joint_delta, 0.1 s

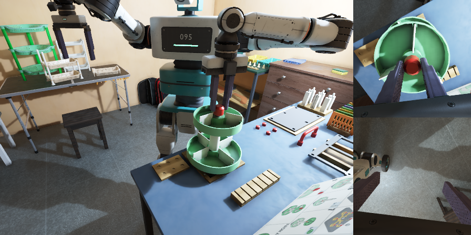R joints 114 -5 66 121 56 98 57, 183 -487 341, 0 0 -100, 0 -100 0, 128. L joints 99 44 -84 122 -77 97 -75, 358 153 239, 0 0 -100, -43 90 0, 34. Torso joints 392. Base. Camera 927 127 517, -85 -18 -50, -21 98 0

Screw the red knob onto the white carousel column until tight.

R500500499499499501501500 L482500519501493510239491 B500500500
